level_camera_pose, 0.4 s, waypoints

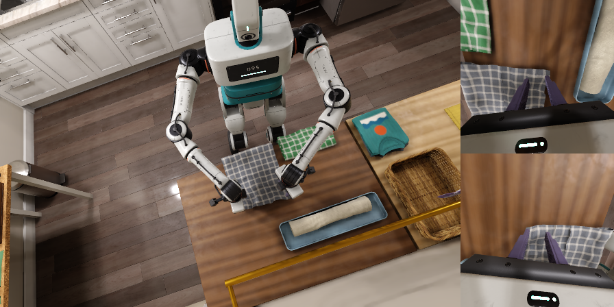R -117 1114 178, 0 100 1, -24 -1 97, 42. L 90 1112 227, -4 100 0, 49 2 -87, 43. Base. Camera 1976, -13 93 34, 99 14 0
R471778295500600501476499597042 L523778307496600500549502413043 B500500500

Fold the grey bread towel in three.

R471780294500600500476500597045 L523780305500600500525500403043
